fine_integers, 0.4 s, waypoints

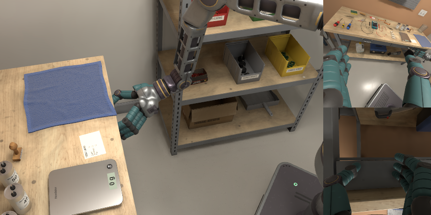R 253 -974 17, 71 -58 -41, 64 77 1, 120, tips 0 -75 232, 37 72 234, 0 73 235, -37 71 234. L 592 43 434, 48 -73 -49, -72 -65 26, 202, tips 0 120 232, 37 -117 234, 0 -117 234, -37 -117 234. Camera 951 -323 1142, -58 -33 -75, -51 86 2
25280,-97436,1717,6846,18960,-4360,11955,0,-7513,23200,3685,7238,23442,0,7272,23480,-3685,7112,23418,59188,4269,43397,21537,-7660,10671,20170,0,11957,23179,3685,-11690,23448,0,-11690,23448,-3685,-11690,23447

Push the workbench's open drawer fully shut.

25073,-97244,1682,6929,18966,-4422,12368,0,-7802,23198,3685,7538,23442,0,7572,23480,-3685,7662,23446,59246,4236,43377,21528,-7656,10680,20170,0,11957,23179,3685,-11690,23448,0,-11690,23448,-3685,-11690,23448
